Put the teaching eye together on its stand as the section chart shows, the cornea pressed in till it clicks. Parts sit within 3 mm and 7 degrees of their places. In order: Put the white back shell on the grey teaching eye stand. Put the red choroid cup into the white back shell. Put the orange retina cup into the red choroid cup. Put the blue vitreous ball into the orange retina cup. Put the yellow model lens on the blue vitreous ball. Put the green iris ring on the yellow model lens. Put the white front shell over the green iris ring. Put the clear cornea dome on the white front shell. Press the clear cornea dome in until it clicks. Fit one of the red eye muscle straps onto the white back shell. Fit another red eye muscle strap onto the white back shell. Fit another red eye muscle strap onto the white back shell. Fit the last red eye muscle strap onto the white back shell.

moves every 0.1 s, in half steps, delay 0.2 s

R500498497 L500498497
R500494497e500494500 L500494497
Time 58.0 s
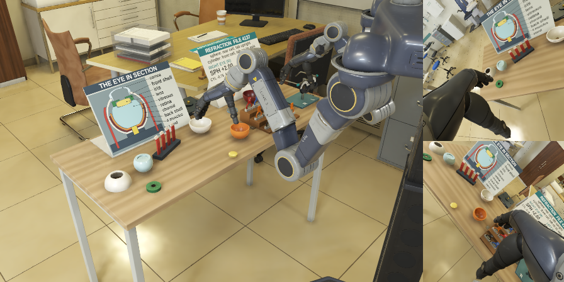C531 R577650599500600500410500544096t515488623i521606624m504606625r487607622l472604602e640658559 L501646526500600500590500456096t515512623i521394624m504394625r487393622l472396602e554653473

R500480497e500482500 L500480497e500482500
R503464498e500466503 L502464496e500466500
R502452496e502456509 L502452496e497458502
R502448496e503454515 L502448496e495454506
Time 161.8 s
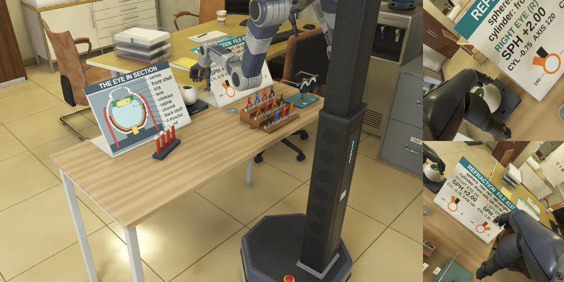C531 R582634711500600500424500565096t515488623i521606624m504606625r487607622l472604602e633642657 L488687684499600501538501408096t515513622i520398625m504393625r488392621l472394601e529640588

L591548488499526498500
L581552492500524500500
L567552493500520500500
L545550494500514497500
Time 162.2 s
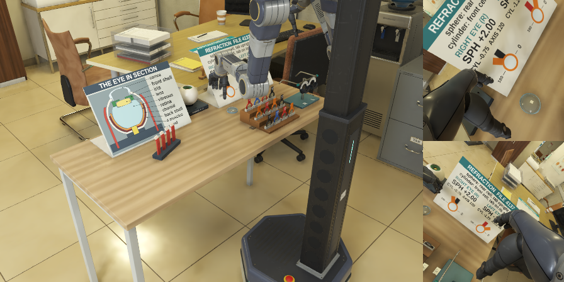C531 R582634711500600500424500565096t515488623i521606624m504606625r487607622l472604602e633642657 L509696680500600500519500402096t515513622i520398625m504393625r488392621l472394601e534644580

L524546495502508499500
L510528497
hold
hold
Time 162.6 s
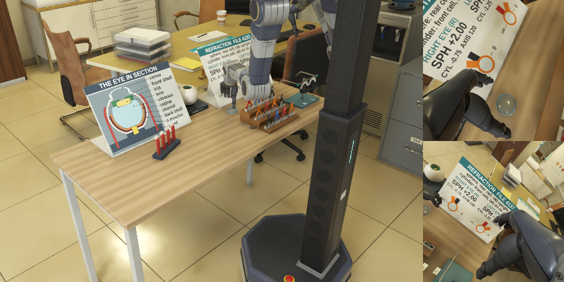C531 R582634711500600500424500565096t515488623i521606624m504606625r487607622l472604602e633641657 L519707680500600500508500400096t515513622i520398625m504393625r488392621l472394601e536644578

hold
hold
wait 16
L500520497t500488502i501503500m500505501r500504501l500503502
L500538497t500481502i501510500m500512501r500511501l501509505
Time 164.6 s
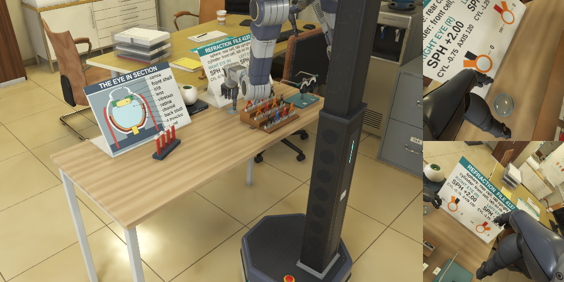C531 R582634711500600500424500565096t515488623i521606624m504606625r487607622l472604602e633642657 L520709680500600500507500400096t515513622i520397625m504393625r488392621l472394601e536644578

L500538497t500483501m500512500r500512501
L499528498500500500500t500494500i500507499m500511500r500512500l501508504
L499516498t500498500i500499500m500501500l500506503
Lt500493500i500502500m500502500r500507500l500507503
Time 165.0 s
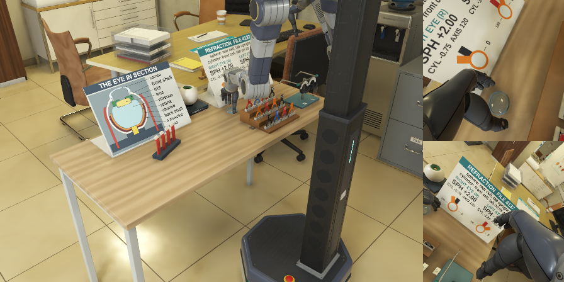C531 R582634711500600500424500565096t515488623i521606624m504606625r487607622l472604602e633642657 L520715680500600500507500400076t515496624i521407626m504403625r488402622l472402605e535644580

Lt500498500m500503500r500503500l500502501
Lm500505500r500503500l500503501
Lt500498500i500504500m500505500r500505500l500505501
Lt500496500m500505500
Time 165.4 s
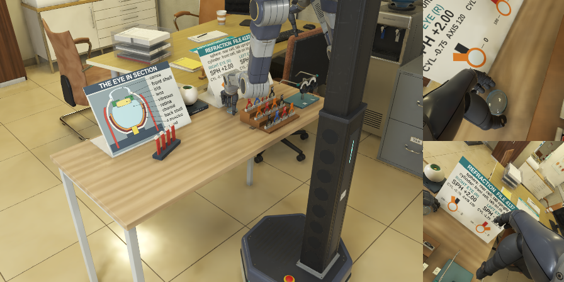C531 R582634711500600500424500565096t515488623i521606624m504606625r487607622l472604602e633642657 L520717680500600500507500400067t515491624i521410626m504409625r488411622l472409609e535644581

Li500504500m500505500r500505500l500504500
Lt500496500i500504500m500505500r500505500l500504500
Lt500496500i500504500m500505500r500505500
Lt500496500i500504500m500505500r500505500l500503500
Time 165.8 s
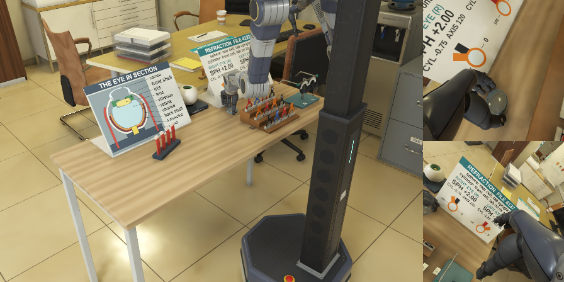C531 R582634711500600500424500565096t515488623i521606624m504606625r487607622l472604602e633642657 L520717680500600500507500400058t515488624i521415626m504415625r488417622l473415610e535644581

Lt500496500i500505500m500505500r500505500l500503500
Li500505500m500505500r499505500l500503500
Lt500501500i500505500m499500500r499505500l500503500
Lt500495499i500501499m500501499r500501500l500503500
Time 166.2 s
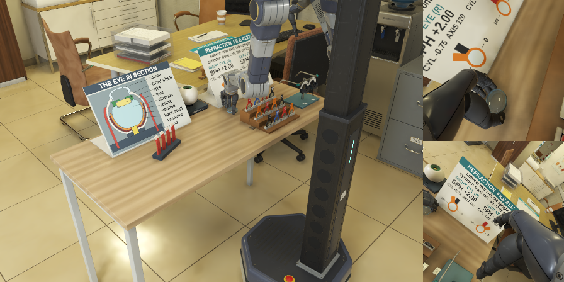C531 R582634711500600500424500565096t515488623i521606624m504606625r487607622l472604602e633642657 L520717680500600500507500400050t515485624i521420626m504420626r488424622l472420610e535644581

Lt500489498i500503499m500502499
Lt501484498i500505499m500504499
Li500507499
Li499509499m500506499r500501500l500502500
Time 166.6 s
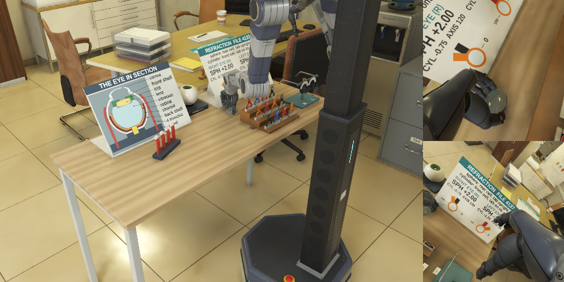C531 R582634711500600500424500565096t515488623i521606624m504606625r487607622l472604602e633642657 L520717680500600500507500400049t515484624i521420625m504421625r488426622l472423610e535644581

hold
hold
L499482498
L493464500
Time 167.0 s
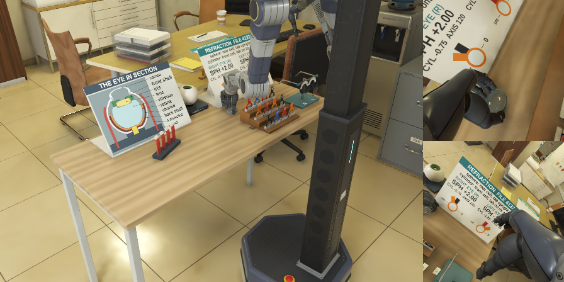C531 R582634711500600500424500565096t515488623i521606624m504606625r487607622l472604602e633642657 L520717680500600500507500400048t516483624i521420625m504421625r488427622l472425610e535644581

L475452503500494500500
L459448505500486500500
L441444511500480500500
L427444516500478500500
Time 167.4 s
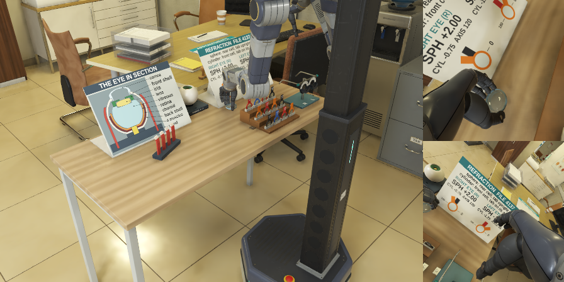C531 R582634711500600500424500565096t515488623i521606624m504606625r487607622l472604602e633642657 L517711680500600500509500400048t516483624i521420625m504421625r488427622l472425610e535644580

L420448516500476500500
L417452516500476500500
L415452516500476500500
L415452516498476501500
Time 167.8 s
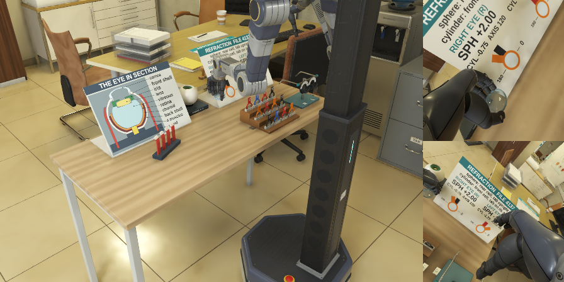C531 R582634711500600500424500565096t515488623i521606624m504606625r487607622l472604602e633642657 L502699684501600500526500403048t516483624i521420625m504421625r488427622l472425610e532642585

L416454517500476503500
L416456517501476502500
L422464515500478500500
L429476512500482500500
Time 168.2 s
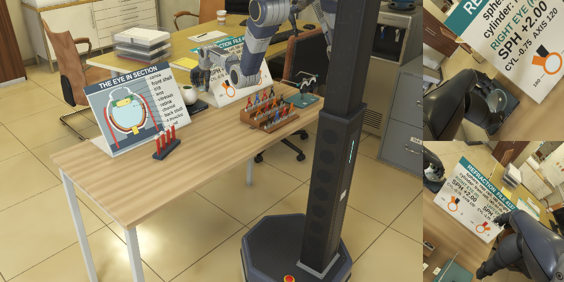C531 R582634711500600500424500565096t515488623i521606624m504606625r487607622l472604602e633642657 L483689688500600500543500410048t516483624i521420625m504421625r488427622l472425610e526637593

L449498508501488502500t500486498i500508500
L470516502501494502500
L487516499
hold
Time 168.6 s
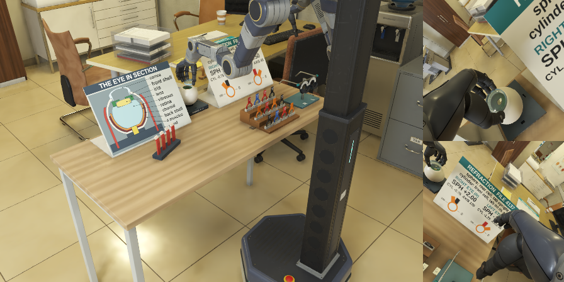C531 R582634711500600500424500565096t515488623i521606624m504606625r487607622l472604602e633642657 L468685691501600500555499416048t516483624i521420625m504421625r488427622l472425610e520631601

hold
hold
L500502497502498499500
L500506497
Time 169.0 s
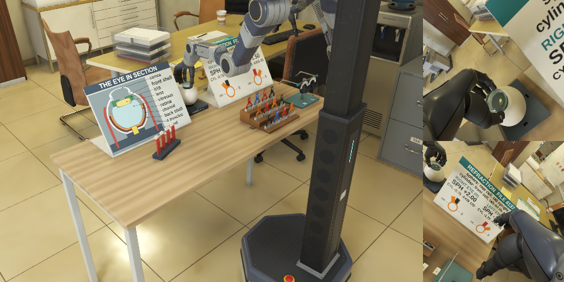C531 R582634711500600500424500565096t515488623i521606624m504606625r487607622l472604602e633642657 L466687692500600500556500417048t515483624i521420626m504421625r488427622l472425610e519630602

L500510497502500499500
L500510497
hold
L500500497
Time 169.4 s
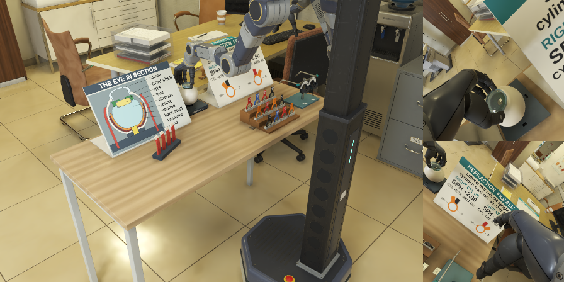C531 R582634711500600500424500565096t515488623i521606624m504606625r487607622l472604602e633642657 L466689692501600501556500417048t515483624i521420626m504421625r488427622l472425610e519630602

hold
hold
Lt500490498i500506499m500504499
Lt500497500i500502500m500501500
Lt500501500i500499500m500499500r500499500l500499500
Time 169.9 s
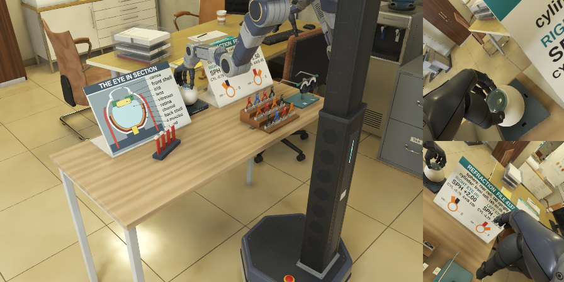C531 R582634711500600500424500565096t515488623i521606624m504606625r487607622l472604602e633642657 L466689692501600501556500417048t515483624i521420626m504421625r488427622l472425610e519630602

Lt500502500i500498500m500498500r500497500l500497500
Lt500503500i500497500m500497500r500496500l500496500
L500498497t500504500i500496500m500496500r500496500l500496500
Lt500504500i500498500m500498500r500494500l500494500
Lr500493500l500494500
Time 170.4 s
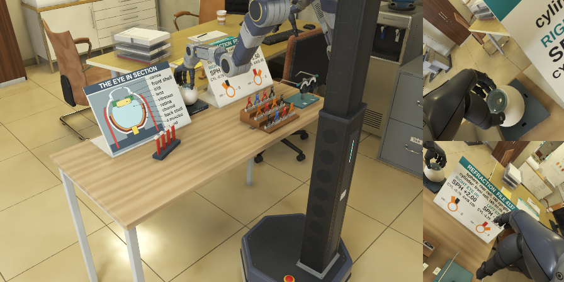C531 R582634711500600500424500565096t515488623i521606624m504606625r487607622l472604602e633642657 L466689692501600501556500417054t515487624i521417626m504418625r488424622l472421610e519630602

Li500501500
Ll500498500
hold
hold
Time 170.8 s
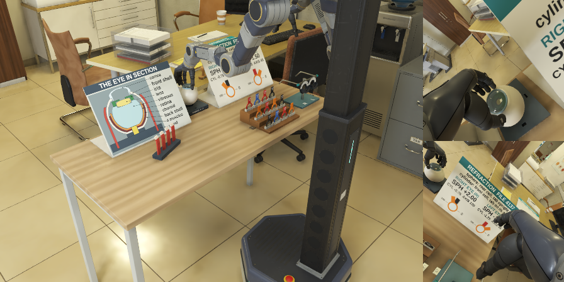C531 R582634711500600500424500565096t515488623i521606624m504606625r487607622l472604602e633642657 L466689692501600501556500417058t515490624i521416626m504416625r488417622l472415610e519630602

L500496497
L500484497504500502500
L501474494509500506500
L501474492517500513500
L501478492523500518500
L500480493526500518500
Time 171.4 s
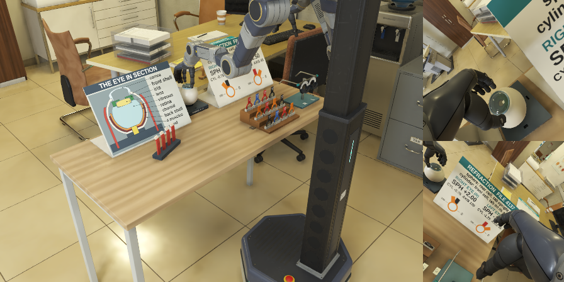C531 R582634711500600500424500565096t515488623i521606624m504606625r487607622l472604602e633642657 L466686692498600506556506417058t515490624i521416626m504416625r488416622l472414610e521634598

L498482491525500517500
L500490493515500511500
hold
hold
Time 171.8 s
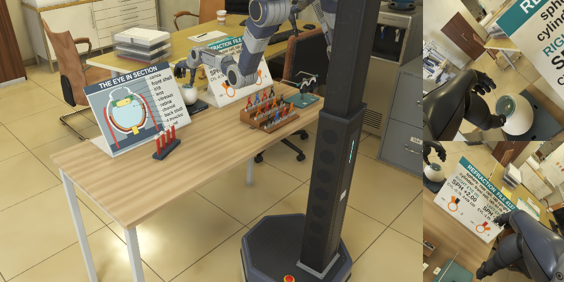C531 R582634711500600500424500565096t515488623i521606624m504606625r487607622l472604602e633642657 L465682691485596523554528420058t515490624i521417626m504416625r488416622l472414610e526639590

hold
L500498497
Lt516491501i501490499m500496501r500499500
Lt542471494i502472494m500481501r499489500l499497499
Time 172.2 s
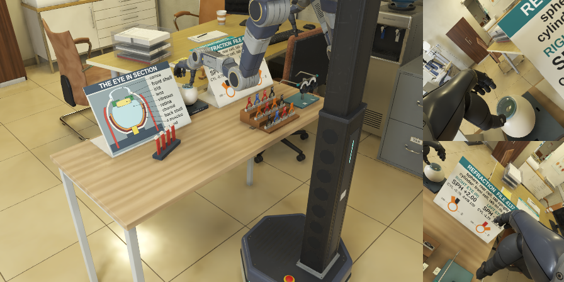C531 R582634711500600500424500565096t515488623i521606624m504606625r487607622l472604602e633642657 L465682691484596524554529421058t515490624i521417626m504416625r488416622l472414610e526639590

Lt552448478i504453482m500456495r498468496l496490496
Lt535434461i504460480m501444481r496451484l491474486
Lt495432455i503472480m501459481r496459481l490468479
Lt484457470i502487488m501481487r498480487l493479484
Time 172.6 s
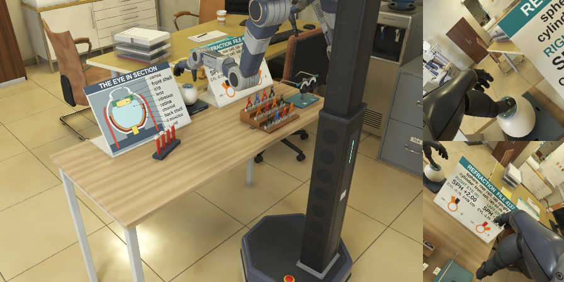C531 R582634711500600500424500565096t515488623i521606624m504606625r487607622l472604602e633642657 L465681691484596524554529421057t567451612i524377614m503382624r486392620l469407607e526639590

Lt488484489i501496496m500492493r499490491l497491491
Lt497501503i497509509m500503503r499496496l499497496
Lt498515510i491539526m499538518r501522513l500505504
Lt489528513i491571526m500587506r504569516l505541517
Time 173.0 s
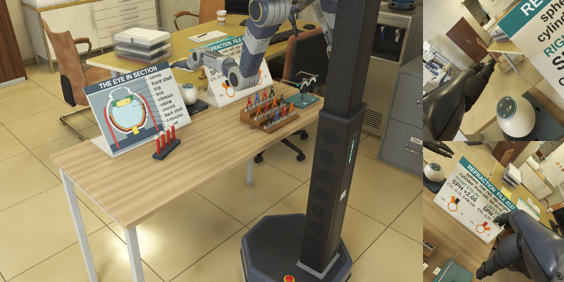C531 R582634711500600500424500565096t515488623i521606624m504606625r487607622l472604602e633642657 L465681691484596524554529421028t559398575i526359600m504350606r483359602l460380588e526639590

Lt477539507i496577513m502592468r507594481l514575499
Lt468543495i499547500m502558453r505568453l516569467
Lr503528453l504536459
Lt487514495i499505499r501504477l505508477
